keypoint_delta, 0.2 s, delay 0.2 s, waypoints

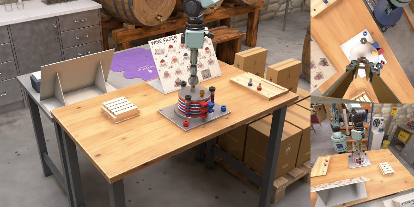R 165 726 1567, 0 100 0, -11 0 -99, 21. Camera 899, -1 48 88, 100 2 0

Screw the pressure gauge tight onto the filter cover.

R500499499517500483483500518
